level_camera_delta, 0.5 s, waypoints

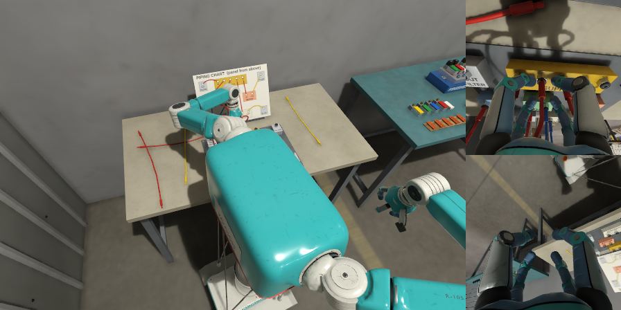R 511 763 392, 9 96 28, -43 -22 88, 40, tips 0 -27 124, 27 0 124, 0 27 123, -27 0 123. L 21 1000 958, 12 96 -27, 41 20 89, 36, tips 0 25 123, 24 0 123, 0 -24 123, -24 0 123. Base. Camera 1075, 1 79 62, 100 -1 0

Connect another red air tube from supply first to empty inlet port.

R473527516470545517499t500499501i500500500m500499500r500500500 L483413542495490499504t500502500i503500500m500498500r498500500 B500500500
